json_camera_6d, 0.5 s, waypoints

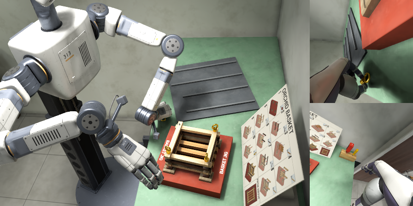R -37 191 913, 12 70 70, 86 28 -43, 96, tips 15 -12 123, 21 106 124, 4 106 125, -13 107 122, -28 104 102. L 34 63 1613, -13 15 98, -93 33 -18, 3, tips 15 -33 124, 16 -60 125, 7 -44 71, -10 -40 62, -21 -39 56. Base. Camera 1198, -12 -70 -70
{"right": {"position": [-0.037, 0.191, 0.913], "rotation": [0.494, -0.657, 0.570, 0.860, 0.276, -0.428], "gripper": 0.096, "thumb": [0.015, -0.012, 0.123], "index": [0.021, 0.106, 0.124], "middle": [0.004, 0.106, 0.125], "ring": [-0.013, 0.107, 0.122], "little": [-0.028, 0.104, 0.102]}, "left": {"position": [0.034, 0.063, 1.613], "rotation": [0.354, 0.931, -0.092, -0.926, 0.335, -0.177], "gripper": 0.003, "thumb": [0.015, -0.033, 0.124], "index": [0.016, -0.060, 0.125], "middle": [0.007, -0.044, 0.071], "ring": [-0.010, -0.040, 0.062], "little": [-0.021, -0.039, 0.056]}, "base": [0.000, 0.000, 0.000]}

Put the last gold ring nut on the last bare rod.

{"right": {"position": [-0.037, 0.191, 0.913], "rotation": [0.494, -0.657, 0.570, 0.860, 0.276, -0.429], "gripper": 0.096, "thumb": [0.015, -0.012, 0.123], "index": [0.021, 0.106, 0.124], "middle": [0.004, 0.106, 0.125], "ring": [-0.013, 0.107, 0.122], "little": [-0.028, 0.104, 0.102]}, "left": {"position": [0.025, 0.021, 1.556], "rotation": [0.273, 0.886, -0.375, -0.962, 0.259, -0.089], "gripper": 0.000, "thumb": [0.016, -0.047, 0.120], "index": [0.018, -0.047, 0.120], "middle": [0.007, -0.044, 0.066], "ring": [-0.010, -0.041, 0.058], "little": [-0.021, -0.040, 0.053]}, "base": [0.000, 0.000, -0.001]}
